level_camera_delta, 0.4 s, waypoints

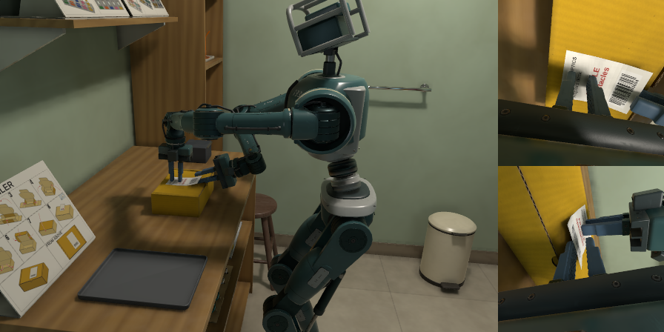R -161 553 1415, -94 32 12, -32 -95 4, 16. L -246 562 1427, -2 100 0, 99 2 -12, 19. Base. Camera 649, 1 34 94, 100 -2 0

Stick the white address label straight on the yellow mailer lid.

R536485495499500497500 L500508500500500499499
